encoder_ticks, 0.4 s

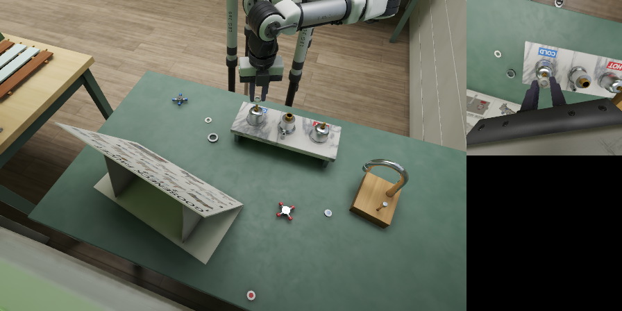R joints -83 104 74 129 70 93 108, 580 96 175, 1 0 -100, -40 92 0, 22. Torso joints 590. Base. Camera 1125 220 719, -51 -19 -84, -34 94 0
1101,3229,2891,3514,2840,3106,3280,22,590,0,0,2048

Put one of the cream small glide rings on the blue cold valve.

1100,3223,2904,3519,2854,3100,3279,0,591,0,0,2048
